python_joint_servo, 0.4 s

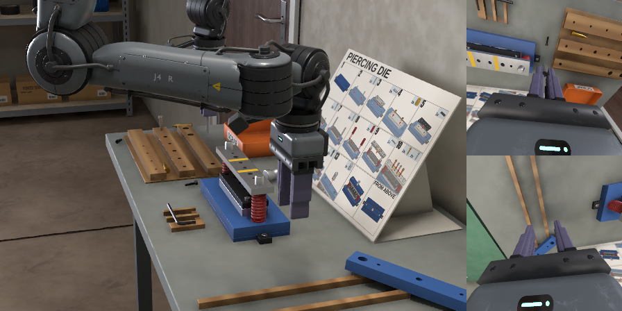R joints -9 -10 29 105 -62 -95 31, 325 -308 155, 0 0 -100, 0 100 0, 40. L joints 56 36 -99 107 -68 -34 156, 315 149 171, 0 0 -100, 0 100 0, 10. Torso joints 673. Base. Camera -58 -1219 605, 28 89 -35, 96 -29 1
right.servo_j([-0.159, -0.166, 0.511, 1.827, -1.081, -1.651, 0.547])
right.gripper.move(0.040)
left.servo_j([0.975, 0.633, -1.723, 1.860, -1.191, -0.592, 2.719])
left.gripper.move(0.010)
torso.move(0.673)
base.move(0.000, 0.000, 0.000)

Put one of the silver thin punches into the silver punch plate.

right.servo_j([-0.159, -0.168, 0.514, 1.828, -1.082, -1.652, 0.545])
left.servo_j([1.080, 0.324, -1.734, 1.743, -1.326, -0.506, 2.965])
left.gripper.move(0.000)
